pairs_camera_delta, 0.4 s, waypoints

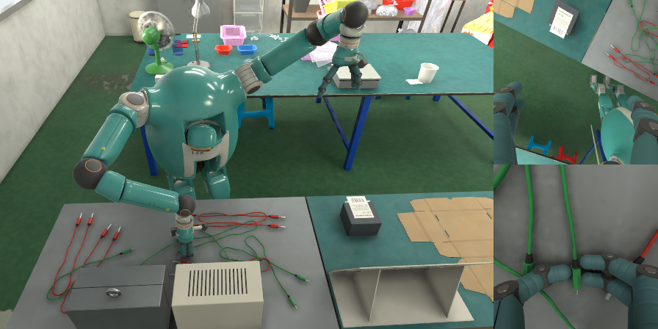R -231 318 1239, -12 78 61, 34 61 -72, 10, tips 0 -14 129, 12 13 129, -12 13 131. L 305 -250 1115, -2 76 65, -89 28 -35, 126, tips 0 75 145, 12 -74 147, -12 -74 147. Base. Camera 1052, 2 -76 -65

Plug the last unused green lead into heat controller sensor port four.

R: position x=+0 y=+0 z=+2 rotation rx=+0.1 ry=-0.1 rz=+0.1 grip=-1 thumb thumb_x=+0 thumb_y=-1 thumb_z=+0 index index_x=+0 index_y=-4 index_z=+1 middle middle_x=+0 middle_y=+0 middle_z=+0 | L: position x=+0 y=+0 z=+0 | base forward=+0 left=+0 turn_left=+0.0
